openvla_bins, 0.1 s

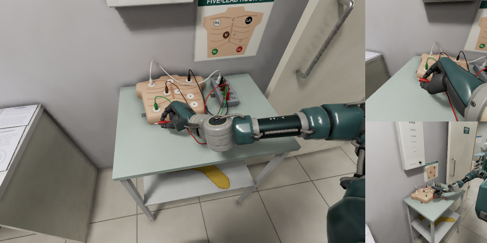R -63 0 576, -65 36 67, -14 -92 36, 1, tips 16 35 124, 16 58 125, 7 44 67, -10 42 59, -21 40 53. Base. Head -10 50. Camera 529, 0 -64 -77

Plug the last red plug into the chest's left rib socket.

145 121 134 138 125 129 0 128 129 128 128 127 127 128 128 127 128 129 127 128 128 128 128 128 128 128 128
